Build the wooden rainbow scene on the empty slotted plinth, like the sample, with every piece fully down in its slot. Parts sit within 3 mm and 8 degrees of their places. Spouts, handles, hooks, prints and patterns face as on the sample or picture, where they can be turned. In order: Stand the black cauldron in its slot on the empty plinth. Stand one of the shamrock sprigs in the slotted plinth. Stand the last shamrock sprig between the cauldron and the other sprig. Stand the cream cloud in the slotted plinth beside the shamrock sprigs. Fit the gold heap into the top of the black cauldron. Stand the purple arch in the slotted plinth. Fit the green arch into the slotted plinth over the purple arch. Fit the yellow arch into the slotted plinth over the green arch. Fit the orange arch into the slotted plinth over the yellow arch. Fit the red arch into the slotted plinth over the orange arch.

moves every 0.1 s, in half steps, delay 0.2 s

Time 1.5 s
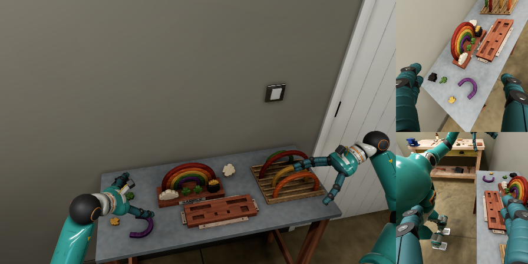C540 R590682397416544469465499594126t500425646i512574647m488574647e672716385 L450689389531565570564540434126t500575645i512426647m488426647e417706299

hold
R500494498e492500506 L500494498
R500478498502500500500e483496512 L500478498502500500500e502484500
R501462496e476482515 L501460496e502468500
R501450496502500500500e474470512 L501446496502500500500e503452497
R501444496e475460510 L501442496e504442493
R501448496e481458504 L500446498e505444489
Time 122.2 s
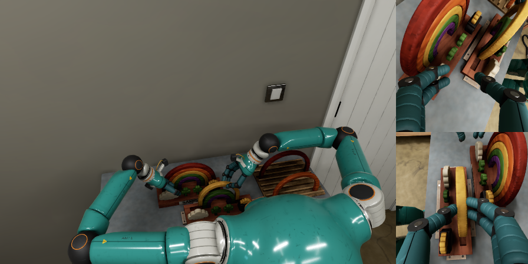C540 R528726433440580490480497598011t500486645i512514646m488513646e637686452 L474733431554581522564477427040t500529646i512472647m488472647e423695347

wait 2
R500502500
R500506500503500499500
R502508501504500498500
R500508500
R500510500
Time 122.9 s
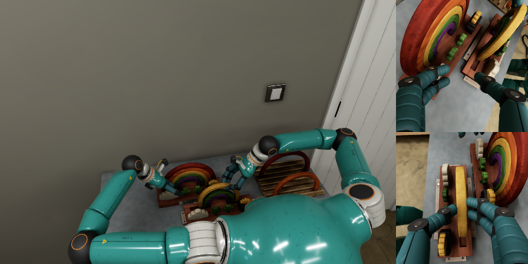C540 R529728433441580491480496598011t500486645i512514646m488513646e636686452 L474733431554581522564477427040t500529646i512472647m488472647e423695347

R500510500
R500510500
R500510500
R500510500
R500510500
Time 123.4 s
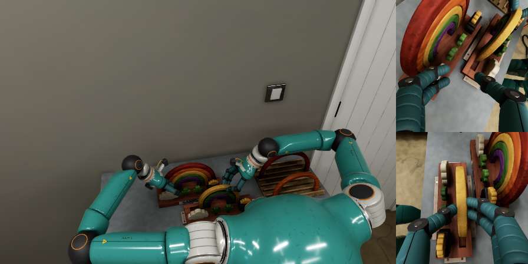C540 R529731433441580491480496598011t500486645i512514646m488513647e636688452 L474733431554581522564477427040t500529646i512472647m488472647e423695347

R500510500
R500510500
R502510501
R500500500
hold
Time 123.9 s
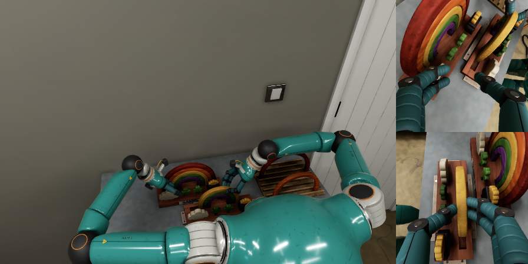C540 R528732433441580491480496598011t500486645i512514646m488513646e636689452 L474733431554581522564477427040t500529646i512472647m488472647e423695347

hold
hold
hold
hold
Rt500524487i500478489m500478490
Rt500510496i500491497m500491497
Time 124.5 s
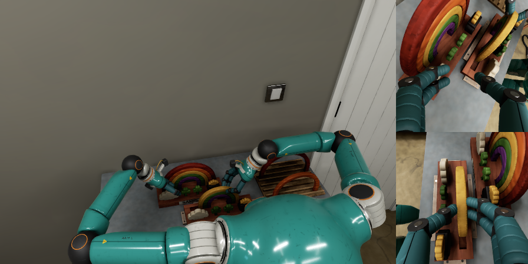C540 R528732433441580491480496598012t500485645i512514647m488514647e636689452 L474733431554581522564477427040t500529646i512472647m488472647e423695347

Rt500499500i500501500m500501500
Rt500498500i500502500m500502500
Rt500498500i500503500m500503500
Rt500497500i500504500m500504500
Rt500491500i500509500m500509500
Rt500492500i500507500
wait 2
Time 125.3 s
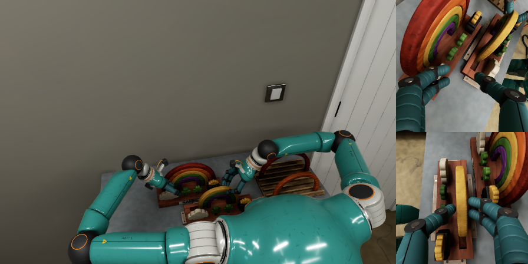C540 R528732433441580491480496598026t500478645i512522647m488521647e636689452 L474733431554581522564477427040t500529646i512472647m488472647e423695347

hold
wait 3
R502498501
R506484501
R515466502t500502501i500498500m500498500
R539460508t500503500i500497499m500496499
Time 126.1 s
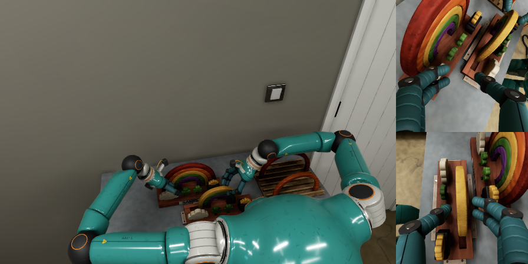C540 R529732433441580491480496598033t500474645i512524647m488525647e636689452 L474733431554581522564477427040t500529646i512472647m488472647e423695347

R567462513t500501501i500499500m500498500
R591468517498500499500
R608476520
R616480522497498501500
R616480522496498500500
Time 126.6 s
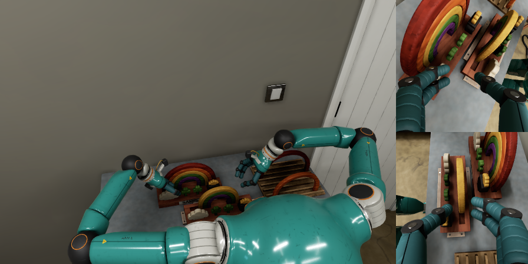C540 R549722437441580491481496598030t500476646i512523647m488523647e657681445 L474733431555581522564477427040t500529646i512472647m488472647e423695347

R616482522e600462417
R616488522e588458410
R616492522498500499500e577460406
R616496522497498498500e561456408
R618500523
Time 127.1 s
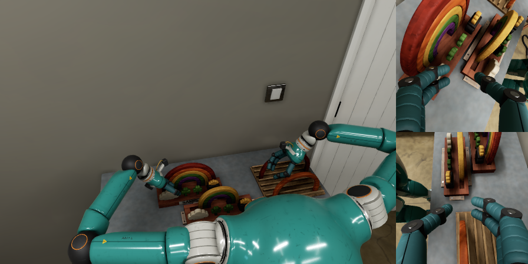C540 R581718444441580490481498598030t500476646i512523647m488523647e684672421 L474733431555581522564477427040t500529646i512472647m488472647e423695347

R616504522
R610506521
R602506519498498499500
R577506514
R551504511
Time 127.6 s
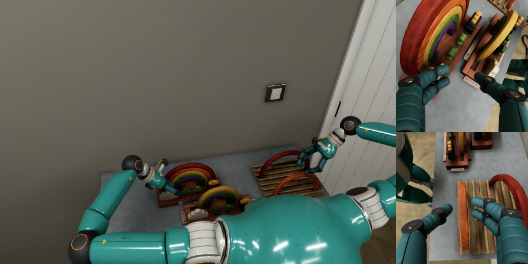C540 R609718449442581489480499598030t500476646i512523647m488523647e692661403 L474733431555581522564477427040t500529646i512472647m488472647e423695347

R527502506
R509500500
hold
hold
R494516503498500499500
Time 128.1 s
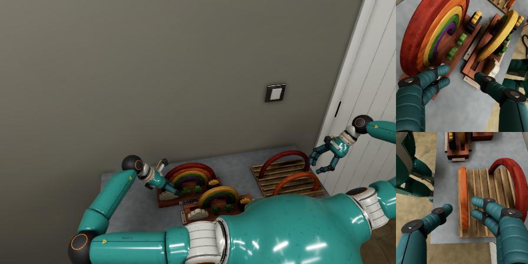C540 R619719451442581488479500598030t500476646i512523647m488523647e693657397 L474733431554581522564477427040t500529646i512472647m488472647e423695347

R487530506
R485536505498498499500
R485536503498498499500t500506500i500496500m500495500
R487532499i500495500m500494500
R490526497t500507500i500495500m500494500
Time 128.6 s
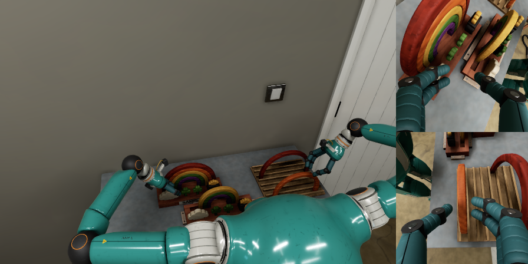C540 R616725452443581486478501598030t500476646i512523647m488523647e693660401 L474733431554581522564477427040t500529646i512472647m488472647e423695347

R495516497t500507500i500495500m500494500
Rt500507500i500495500m500494500
Rt500504500i500495500m500497500
Rt500503499i500499500
Rt500515493i500490496m500488495
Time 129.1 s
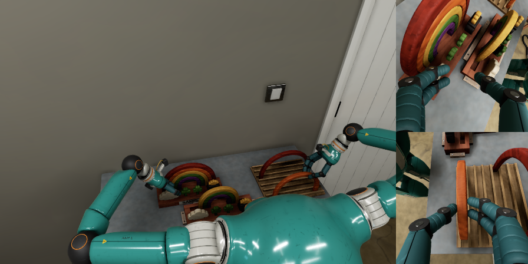C540 R614730451443581486478502598014t500485647i512516647m488516648e693664403 L474733431554581522564477427040t500529646i512472647m488472647e423695347

Rt500527485i500481491m500479490
Rt500534479i500474487m500472486
Rt500532480
R500496500
R500480500
R497460501
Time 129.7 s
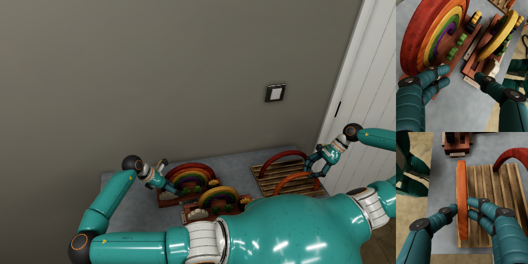C540 R614729451443581486479502598011t500487645i512515646m488515647e693664403 L474733431554581522564477427040t500529646i512472647m488472647e423695347

R487444502
R475438504
R443442507
R413450511e481528563
R397452511
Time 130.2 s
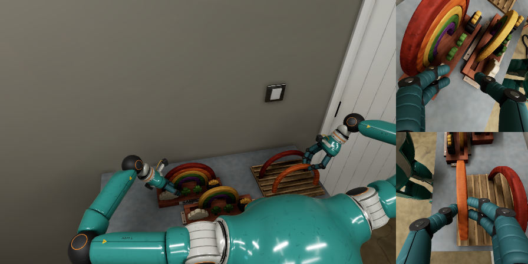C540 R610717452443581486479502598011t500487645i512515646m488515647e692662403 L474733431554581522564477427040t500529646i512472647m488472647e423695347

R394452509500502500500
R392454508502502501500
R391460505
R390468499e423506578
R387474493e418498571
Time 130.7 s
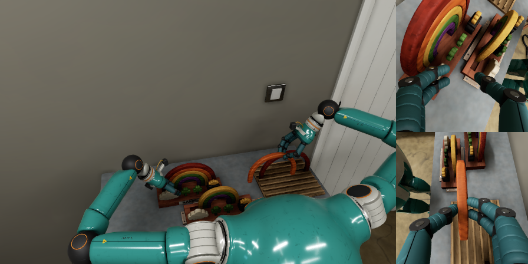C540 R579703454443581486479501598011t500487645i512515646m488515647e677671429 L474733431554581522564477427040t500529646i512472647m488472647e423695347

R385480488502502501500e412496565
R384490485e408498560
R387494480e407494551
R390502472e406494541
R395514461
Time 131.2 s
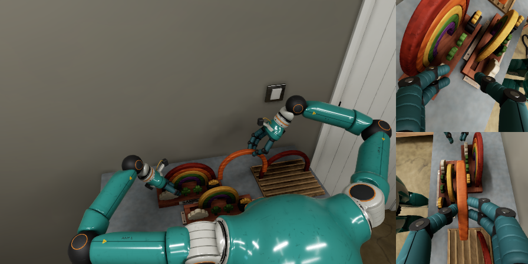C540 R548699451443581487479501598011t500487645i512515646m488515647e652670447 L474733431554581522564477427040t500529646i512472647m488472647e423695347

R409526450
R449544441
R487554438
R504554456501502503500
R506540481
